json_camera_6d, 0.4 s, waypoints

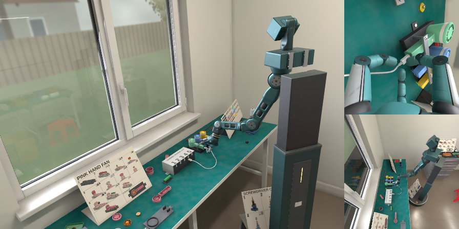R 277 269 1957, -29 60 74, 12 -75 65, 24, tips 0 -20 137, 18 10 137, -18 10 136. Base. Camera 1803, -10 -92 -37
{"arm": {"position": [0.277, 0.269, 1.957], "rotation": [-0.948, -0.282, -0.146, 0.122, -0.749, 0.651], "gripper": 0.024, "thumb": [0.000, -0.020, 0.137], "index": [0.018, 0.010, 0.137], "middle": [-0.018, 0.010, 0.136]}, "base": [0.000, 0.000, 0.000]}

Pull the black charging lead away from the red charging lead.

{"arm": {"position": [0.296, 0.238, 1.943], "rotation": [-0.945, -0.315, -0.082, 0.189, -0.736, 0.650], "gripper": 0.022, "thumb": [0.000, -0.019, 0.137], "index": [0.017, 0.010, 0.137], "middle": [-0.017, 0.009, 0.136]}, "base": [0.000, 0.000, 0.000]}
